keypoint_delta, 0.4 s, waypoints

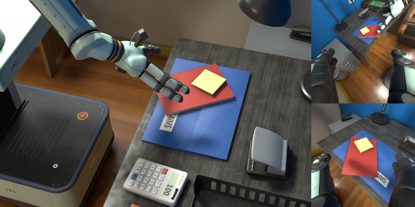R -6 961 972, 73 64 22, 34 -6 -94, 152, tips 0 -101 171, 15 99 173, -15 99 173. L -76 791 1340, 43 66 -62, -88 14 -46, 152, tips 0 92 177, 15 -91 178, -15 -91 178. Camera 1073, -3 75 66, 100 4 0

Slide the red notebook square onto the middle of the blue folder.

R561553522502499501503499501t500500500i500500500m500500500 L500500500499499500500500499
